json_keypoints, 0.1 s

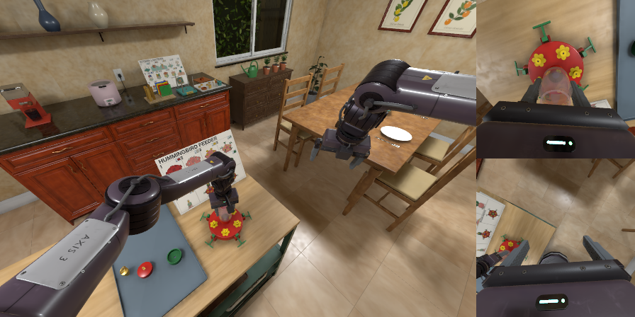R 549 -342 413, 27 -11 -96, -38 -92 -1, 110. L 577 19 114, 1 0 -100, -20 98 0, 57. Base. Camera 142 -8 805, 75 -5 -66, -7 -100 0
{"right": {"points": [516.6, -329.0, 527.5, 574.2, -281.9, 413.1, 524.1, -401.8, 412.3]}, "left": {"points": [575.0, 18.9, 234.5, 568.9, 56.6, 114.5, 584.2, -18.4, 114.5]}, "base": [0.0, 0.0, 0.000]}

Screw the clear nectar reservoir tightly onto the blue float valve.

{"left": {"points": [575.6, 19.3, 232.2, 569.8, 55.8, 112.3, 584.6, -16.5, 112.3]}}
